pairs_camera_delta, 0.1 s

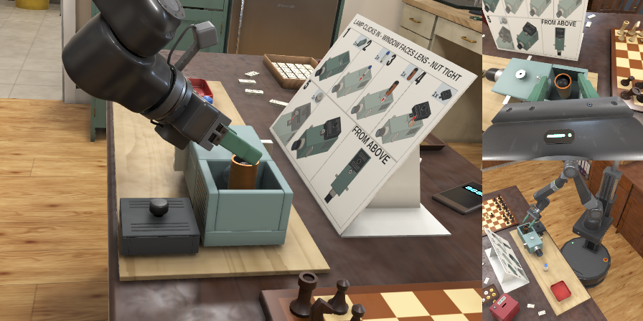R -4 -22 754, 64 42 64, 49 42 -76, 60. Base. Camera 443, 12 -90 -42

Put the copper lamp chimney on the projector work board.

position x=+4 y=+13 z=+10 | base forward=+0 left=+0 turn_left=+0.0
